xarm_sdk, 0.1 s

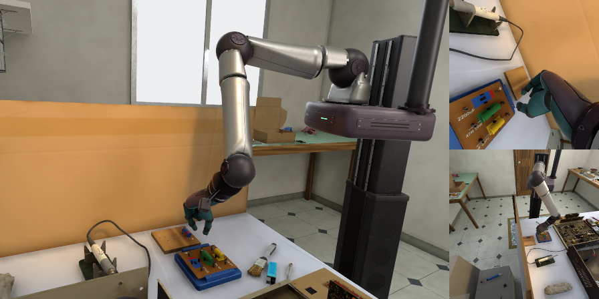R 485 114 86, -14 -26 -96, 79 -61 5, 10, tips 15 29 125, 15 64 126, 6 44 74, -10 40 66, -21 39 60. Base. Camera 552 877 465, -15 -97 -20, -99 14 7
arm.set_servo_cartesian([484.5, 113.9, 85.6, 177.2, 17.0, 51.5])
arm.set_gripper_position(86)
arm.move_thumb(14.8, 29.3, 124.7)
arm.move_index(15.1, 64.1, 126.0)
arm.move_middle(6.4, 44.0, 74.2)
arm.move_ring(-9.8, 39.9, 66.1)
arm.move_little(-21.0, 39.0, 59.7)
base.move(0.0, 0.0, 0.0)

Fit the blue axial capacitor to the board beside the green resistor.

arm.set_servo_cartesian([487.4, 101.2, 85.6, 176.7, 12.1, 35.8])
arm.set_gripper_position(83)
arm.move_thumb(14.9, 29.3, 124.6)
arm.move_index(14.9, 64.2, 126.0)
arm.move_middle(6.4, 44.0, 74.3)
arm.move_ring(-9.9, 39.8, 66.1)
arm.move_little(-21.4, 39.3, 58.8)
base.move(-0.1, -0.3, 0.0)
